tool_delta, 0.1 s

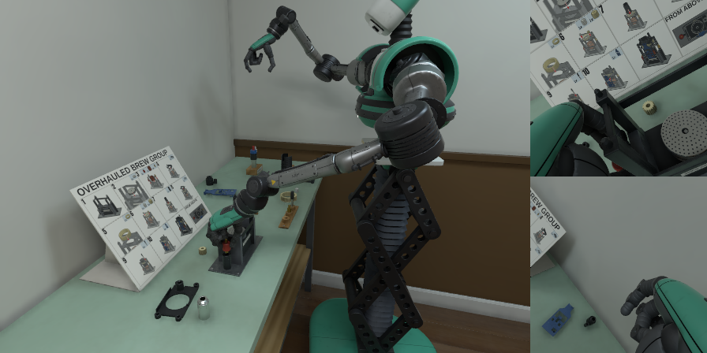R -21 45 1310, 1 100 -1, -100 1 -6, 41, tips 15 8 117, 15 85 118, 6 43 74, -10 40 66, -21 39 59. L -110 468 754, -1 99 12, 98 4 -21, 13, tips 15 -33 124, 24 -60 125, 6 -62 125, -10 -43 56, -22 -42 51. Base. Camera 551, -1 35 94, 100 2 0

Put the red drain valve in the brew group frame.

R501500500500500500501t499501499m500500500r500500500l500501499 L498500507500500500488t503477491i497512495m500510496r500500500l500500500
